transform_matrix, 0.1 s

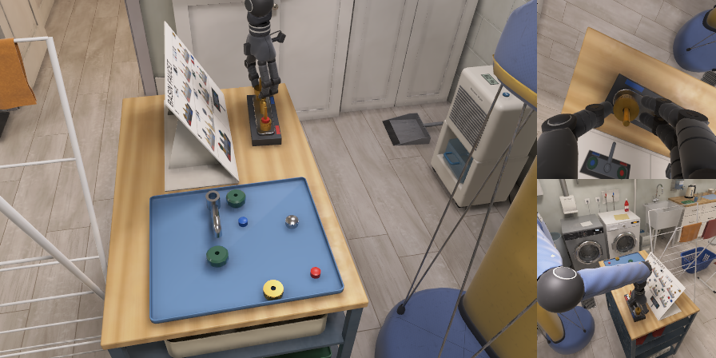R 494 -676 76, -1 0 -100, -19 98 0, 44, tips 0 -34 177, 15 32 178, -15 33 178. Camera 881 475 837, -25 -68 -69, -94 34 0
matrix: -0.982 -0.188 -0.005 0.494 -0.188 0.982 -0.001 -0.676 0.006 0.000 -1.000 0.076; gripper: 0.044; thumb: 0.000 -0.034 0.177; index: 0.015 0.032 0.178; middle: -0.015 0.033 0.178

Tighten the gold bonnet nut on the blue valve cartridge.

matrix: -0.823 -0.568 -0.005 0.496 -0.568 0.823 -0.002 -0.675 0.006 0.001 -1.000 0.077
